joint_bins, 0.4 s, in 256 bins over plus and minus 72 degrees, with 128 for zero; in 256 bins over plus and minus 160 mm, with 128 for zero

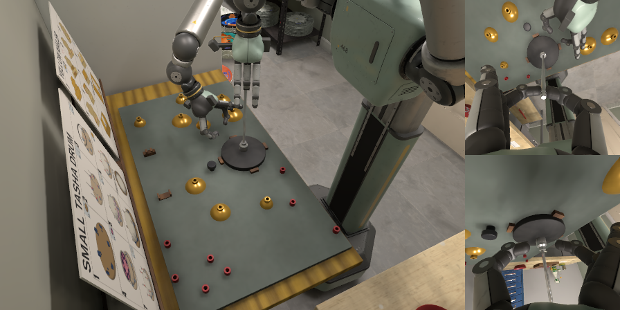R joints 107 24 -130 84 -50 51 -62, 503 -100 967, -43 36 -83, -76 -64 12, 37, tips 0 -28 129, 23 103 129, 0 27 131, -23 102 129. L joints 149 0 -127 103 -39 50 -96, 450 -32 1178, 0 0 -100, -39 -92 0, 2, tips 0 12 129, 23 -83 143, 0 -8 131, -23 -78 145. Torso joints 774. Base. Camera 731 629 1680, -23 -63 -74, -94 34 0

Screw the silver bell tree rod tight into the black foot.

128 128 128 128 128 128 128 76 128 128 128 128 128 128 128 128 128 128 128 128 132 125 123 129 138 129 49 0 128 128 128 128 128 128 128 128 128 128 128 128 128 128 128 128
